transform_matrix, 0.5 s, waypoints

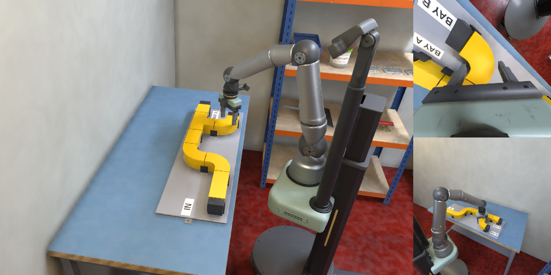R 449 -53 87, 0 0 -100, -91 42 0, 74. Base. Camera -139 1255 980, 39 -72 -58, -87 -49 3
matrix: -0.423 -0.906 0.004 0.449 -0.906 0.423 -0.001 -0.053 -0.001 -0.004 -1.000 0.087; gripper: 0.074
base: 0.000 0.000 0.000

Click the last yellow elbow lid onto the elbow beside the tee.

matrix: -0.423 -0.906 -0.003 0.449 -0.906 0.423 0.005 -0.053 -0.003 0.005 -1.000 0.167; gripper: 0.095
